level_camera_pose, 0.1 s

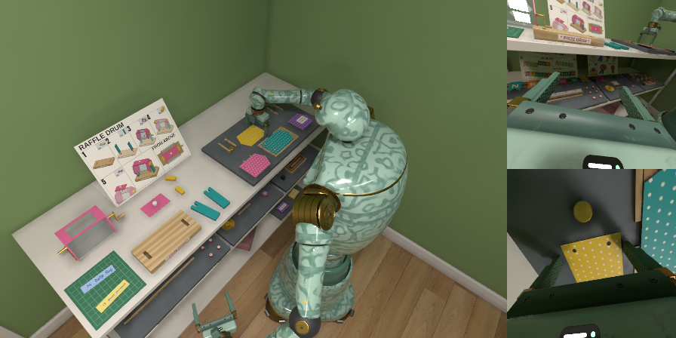R 64 1098 1231, 0 100 0, 77 0 -64, 110. L -101 1157 378, -36 7 93, 93 4 36, 110. Base. Camera 1132, 3 75 66, 100 -4 0
R516774558500600500577500436110 L475789344464507593593504536110 B500500500

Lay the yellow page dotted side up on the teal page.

R516775558500600500577500436093
